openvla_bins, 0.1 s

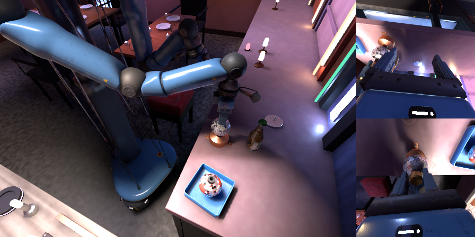R 173 -4 676, 5 67 74, -26 73 -64, 39. L 126 -177 790, 39 75 54, 50 -66 56, 94. Base. Camera 659, -5 -67 -74

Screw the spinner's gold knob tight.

128 128 128 128 128 128 0 128 128 128 128 128 128 254 128 128 128
